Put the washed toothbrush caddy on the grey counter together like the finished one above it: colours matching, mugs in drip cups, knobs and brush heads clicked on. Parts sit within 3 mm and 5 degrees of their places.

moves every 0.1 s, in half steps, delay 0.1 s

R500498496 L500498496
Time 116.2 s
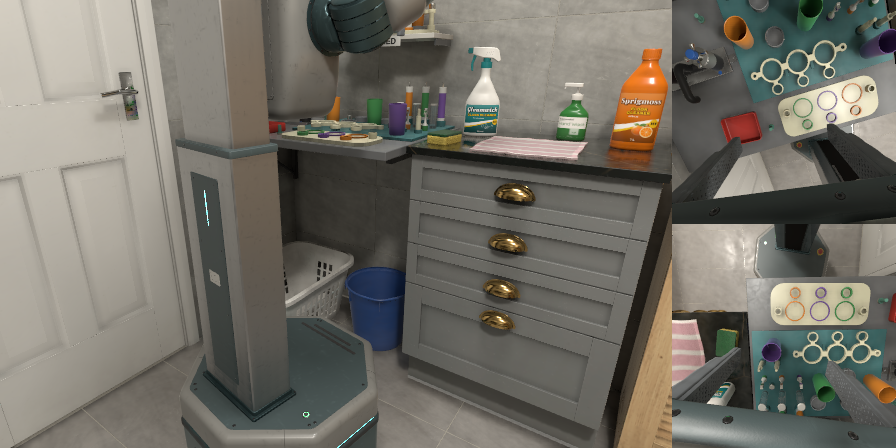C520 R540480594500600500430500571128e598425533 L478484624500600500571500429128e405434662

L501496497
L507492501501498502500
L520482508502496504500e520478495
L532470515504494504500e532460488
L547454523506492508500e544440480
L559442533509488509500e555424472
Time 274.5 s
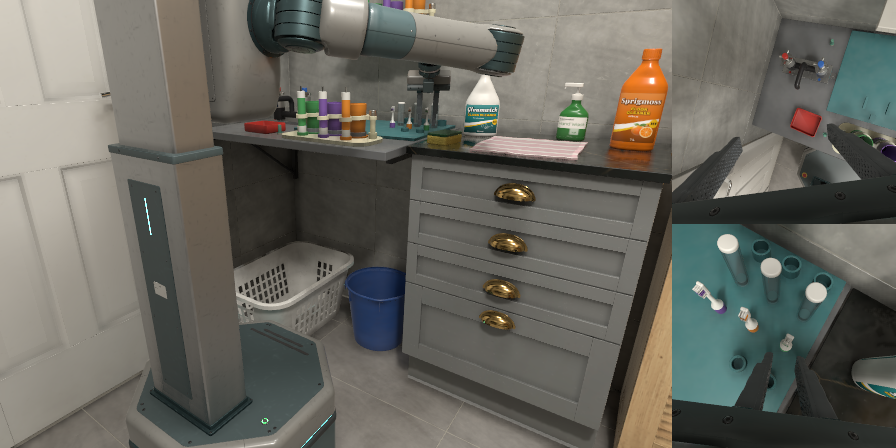C520 R581546614509591539598500478033e593492505 L449442644479595524595525483128e379389612

hold
R501506516500500500506
R505512530
R507520542
R509520543
R506514532502500499500
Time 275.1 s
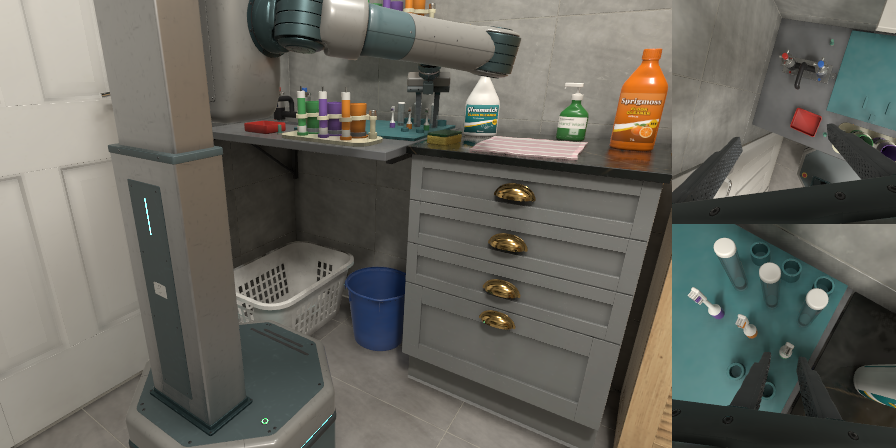C520 R582548618509592539598500478039e592493508 L449442645479595524595525484128e380389612

hold
hold
hold
hold
hold
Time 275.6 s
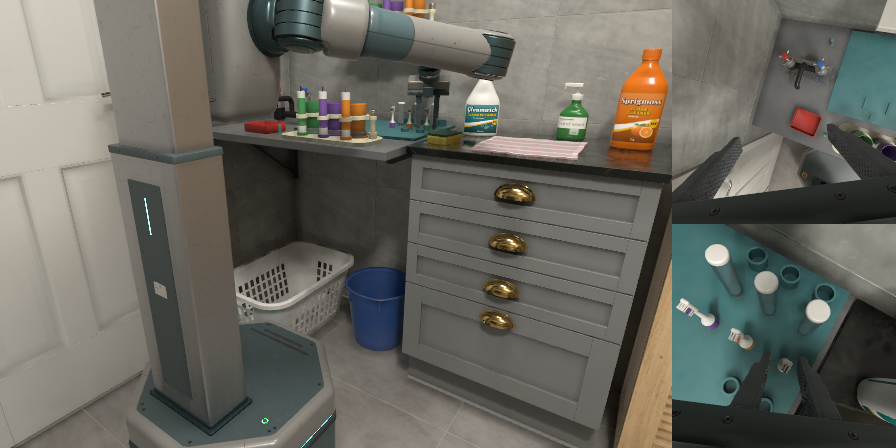C520 R583550622509591540598500478039e591495511 L449442645479595524595525483128e379389612

R498498499500500500460
hold
R498498499
hold
R498494499
R498478499
R495458497
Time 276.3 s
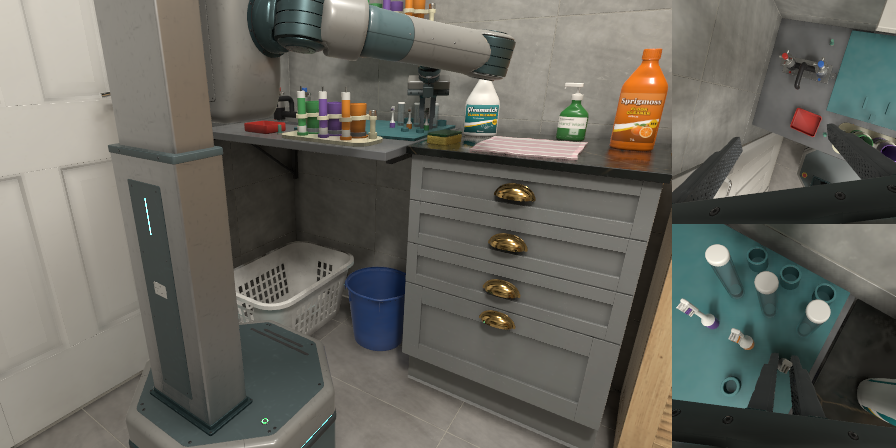C520 R583550622509591540598500478017e591495511 L449442645479595524595525484128e380389612

R481446493502500499500
R460444485504500499500
R428442478
R402438474504500499500e504474499
R380436470
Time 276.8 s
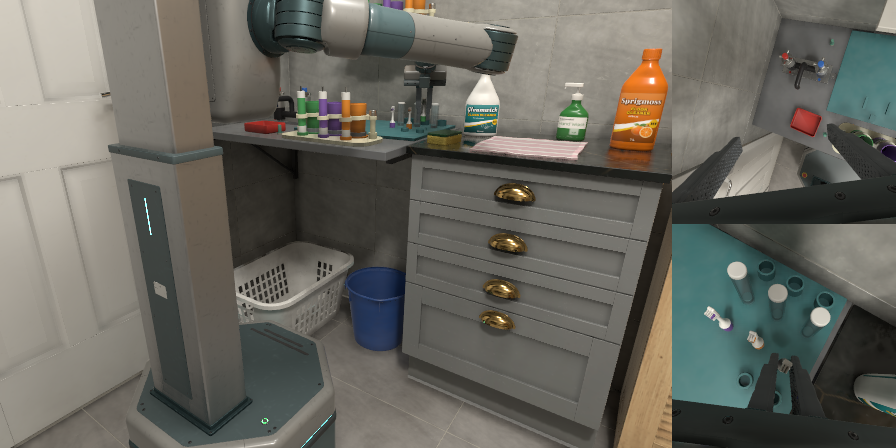C520 R576540620510590542598500478017e592490511 L449442645479595524595525484128e379389612

R367436470502500501500
R359438470
R357440471
R357442471498500501500
R355444471
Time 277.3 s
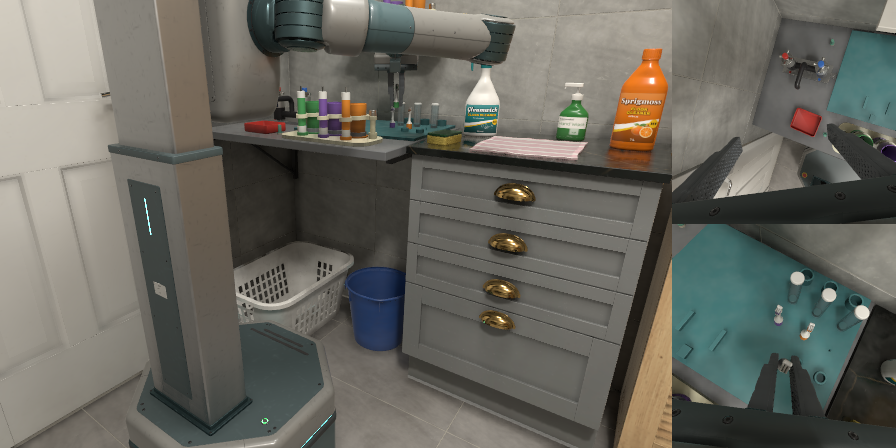C520 R553529615510590543598500478017e591486516 L449442645479595524595525484128e380388613

R355444469e467456590 Le503502503
R355444469496502501500e460452596
R357444471e451448601
R357444471e441444606
R355446471e437424601
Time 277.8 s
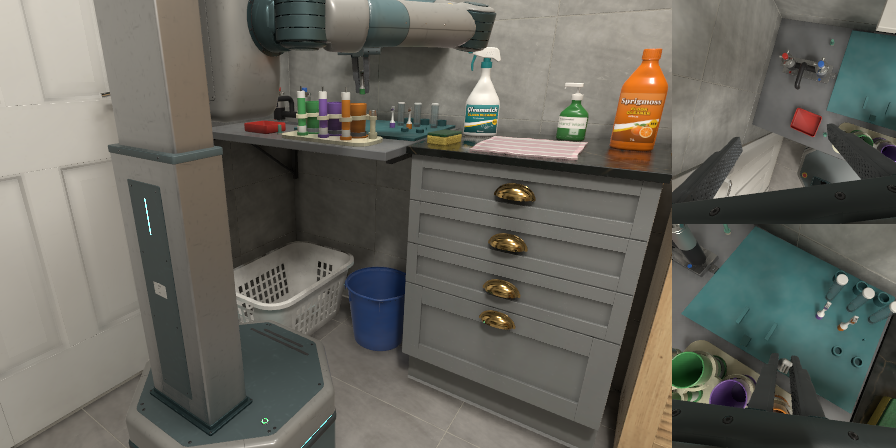C520 R525518609510590542597500477017e585477533 L449442645479595524595525484128e380388613

R355446471498500501500e426404598
R355450469e417404597
R355458469496500501500e407400591
R363470471e407404579
R381486474e410426569
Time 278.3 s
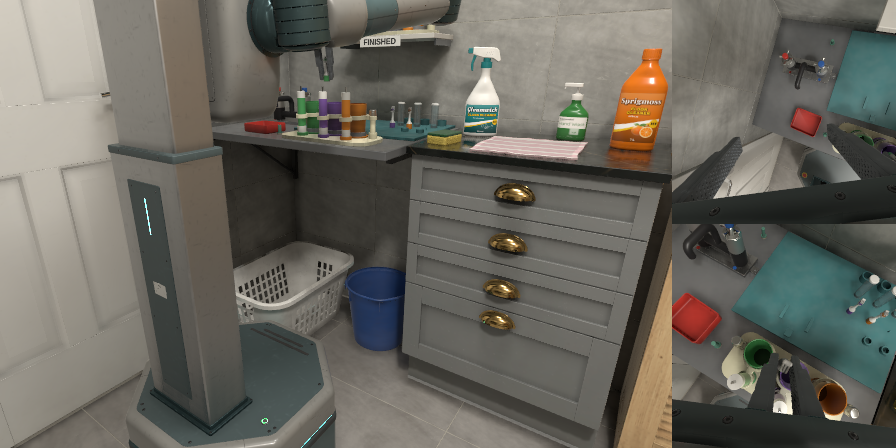C520 R496508604510591541597500477017e569460553 L449442645479595524595525484128e380388613

R412506479
R443522486
R472522492
hold
R496504495
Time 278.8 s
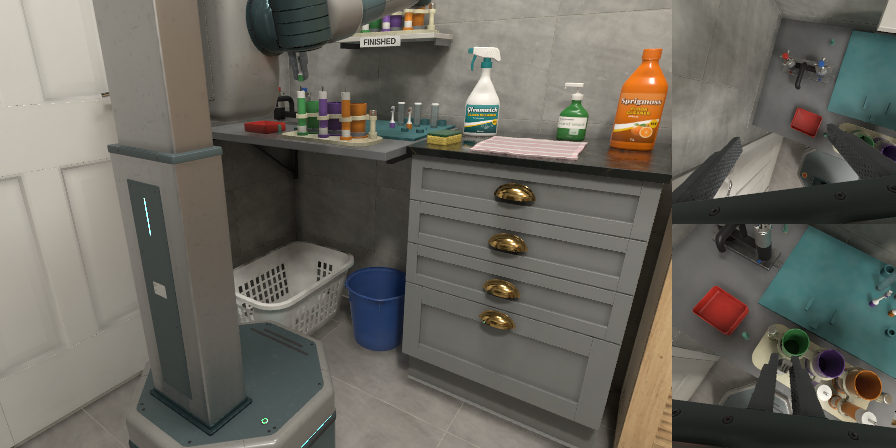C520 R479509600510591540597500476017e556451564 L448442645479595524595525483128e380388613

hold
hold
hold
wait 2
R501498498
R503498497
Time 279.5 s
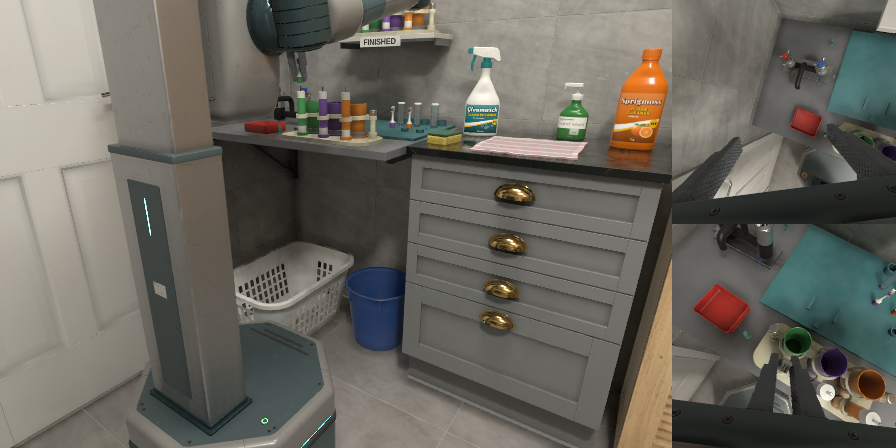C520 R479510600509591540597500477017e556452564 L448442645479595524595525483128e380388613

hold
hold
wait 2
R501504496500506500500
R501510496500510500500
R499516496
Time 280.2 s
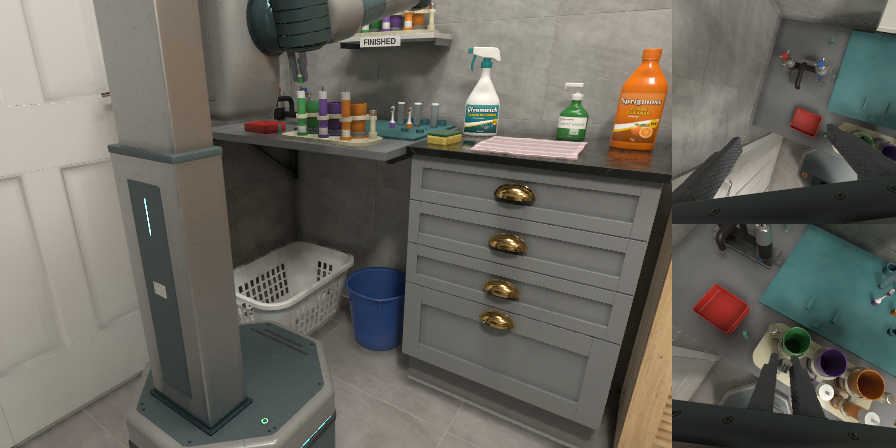C520 R479510600510591540597500475017e556452564 L448442645479595524595525483128e380388613

R499518496
R501522496
R501524498
R501524498
R501528498
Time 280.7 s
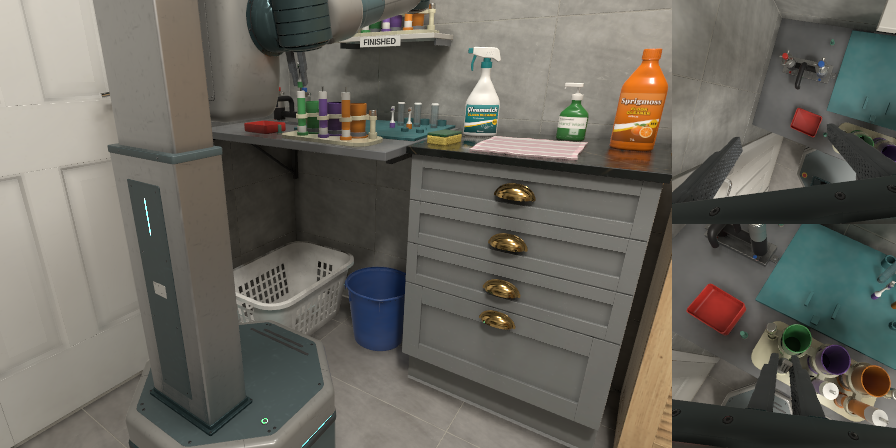C520 R479513600511591540596500472017e555454565 L448442645479595524595525483128e380388613

R501530498
R501534498
hold
R501526496
hold
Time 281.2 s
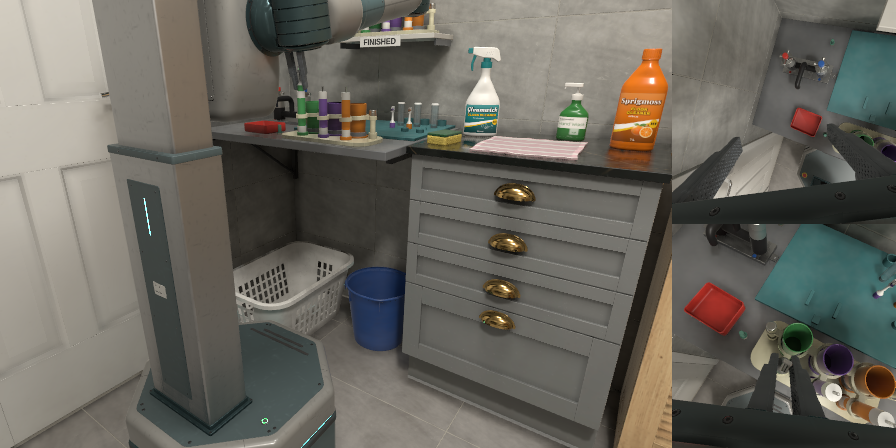C520 R479516600511591541596500472017e555456566 L448442644479595524595525484128e380388613

hold
hold
R501506498
R501492498
R501488498
hold
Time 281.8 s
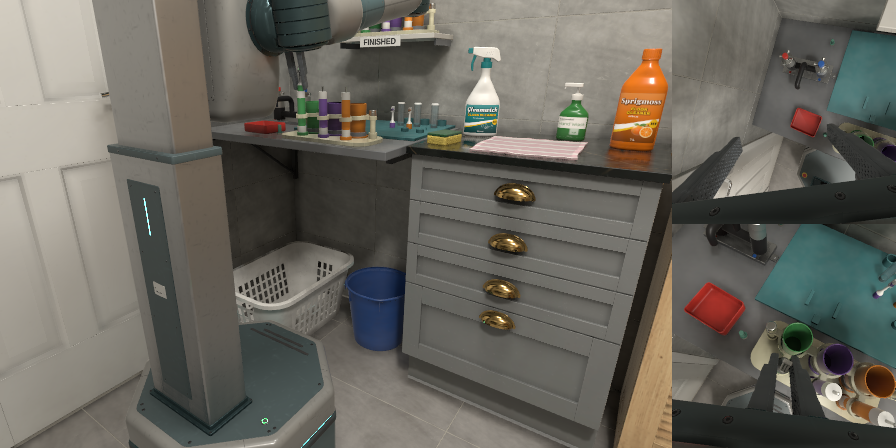C520 R479516600511591540596500472017e555456566 L448442645479595524595525483128e380388613

R499488496
hold
hold
hold
R501504498500500500500
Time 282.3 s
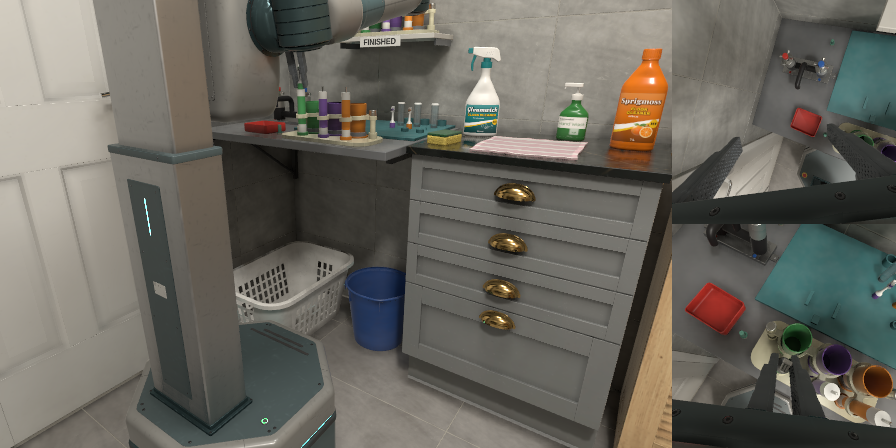C520 R479514600511591540596500472017e555455566 L448442645479595524595525483128e379388613

R501508498502500499500
hold
hold
hold
hold
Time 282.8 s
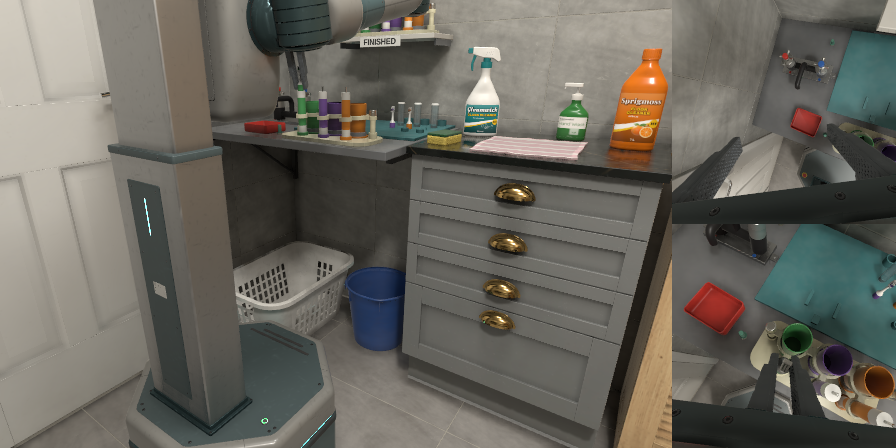C520 R479516600511591540596500472017e555456566 L448442645479595524595525483128e380388613

R499500496500500500522
hold
hold
hold
R500496494
R495488478
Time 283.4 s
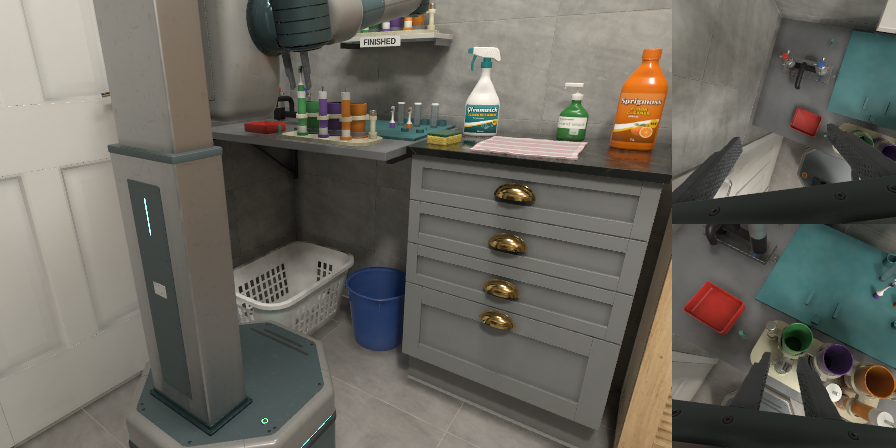C520 R479516600512591540596500472039e555456566 L448442645479595524595525483128e380388613

R492478461
R492472448500502500500
R501468443502504499500e502462487
R528470449502510499500
R558474465502516499500e546456444
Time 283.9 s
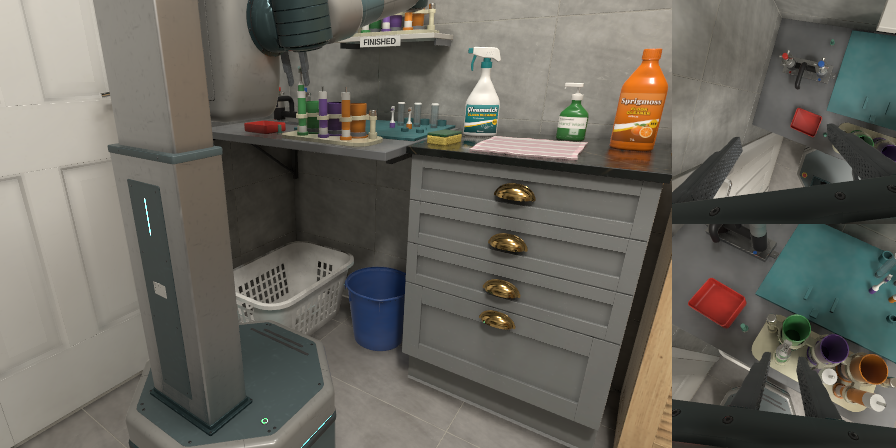C520 R478512593512591540596500472039e554451565 L448442645479595524595525483128e380388613

R592488495502524499500e564466424
R615506521502530499500e575488418
R625526545503534497500
R625542560503534497500
R622556571505534496500
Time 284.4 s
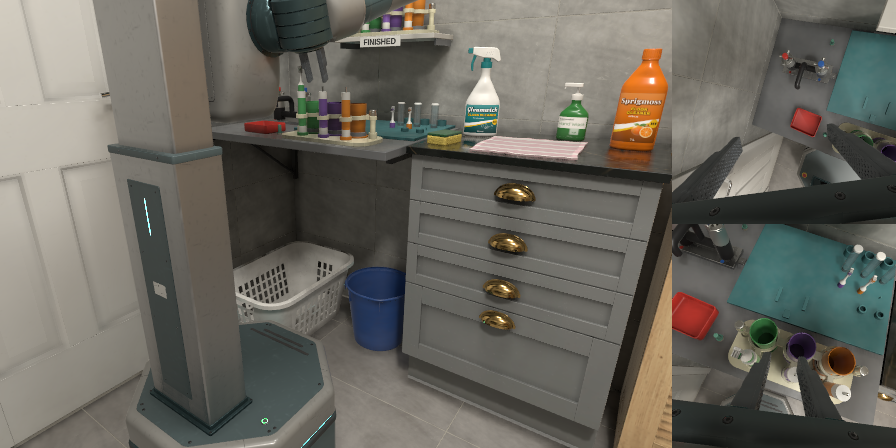C520 R495511593519590539590500457039e565447553 L449442645479595524595525483128e380389613

R618564577507534496500
R614568580507536496500
R611570581506536494500e524560489
R609570584506536494500e512556498
R606572587506536494500e504556507
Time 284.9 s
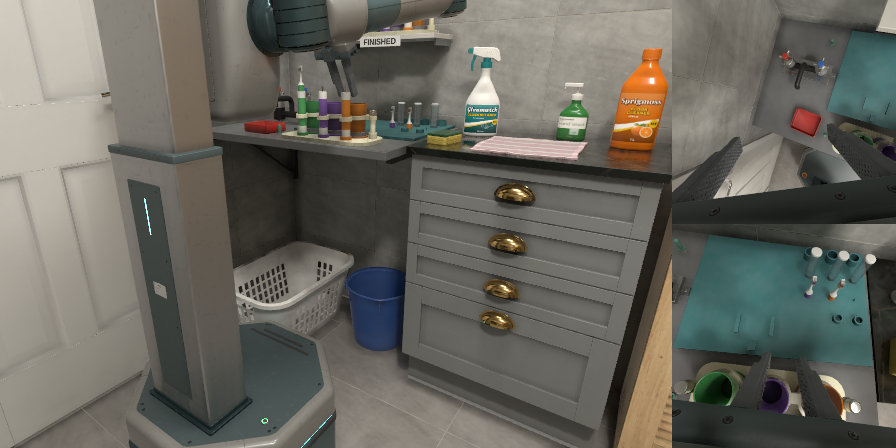C520 R518523608529589536577500437039e574459547 L449442645479595524595525483128e379388613

R604572587506534494500e498554513
R604572587506534494500
R601570584506530494500
R597564579506526494500
R583554565505518494500
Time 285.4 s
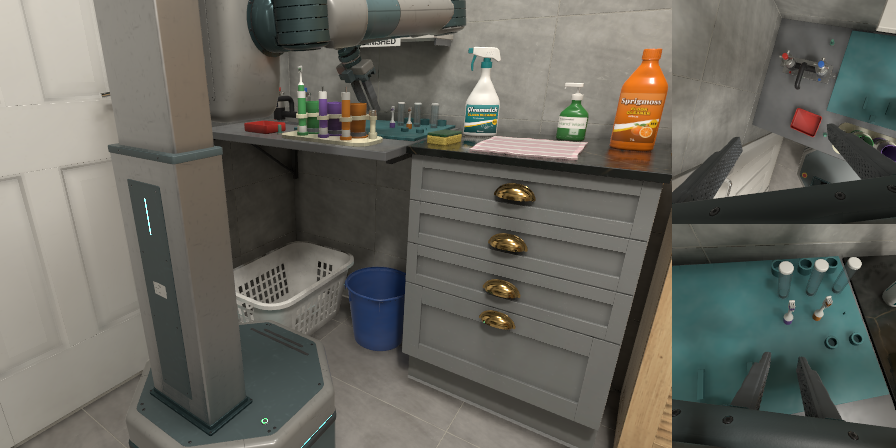C520 R539538626540586530560500420039e574469549 L449442645479595524595525483128e379388613

R565540549
R539524530503506497500
R519510515
hold
hold
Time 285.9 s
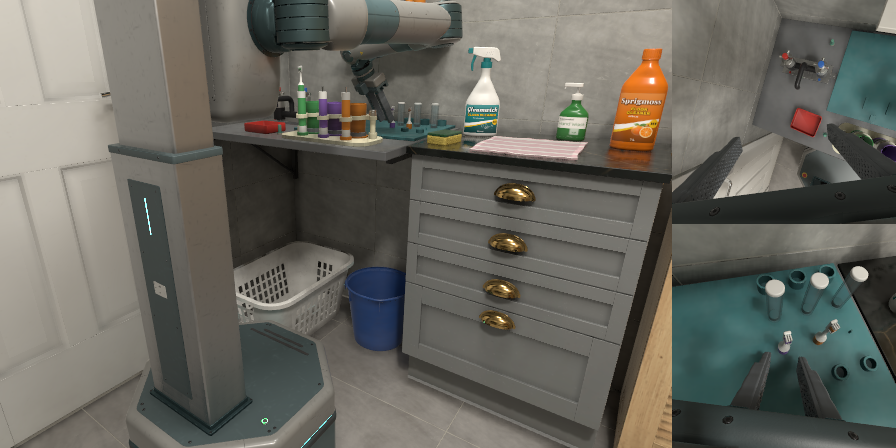C520 R551546635545585528553500415039e573475551 L449442645479595524595525483128e379388613

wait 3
R498498499
hold
hold
R511504507
R524514516498498501500
R534520521
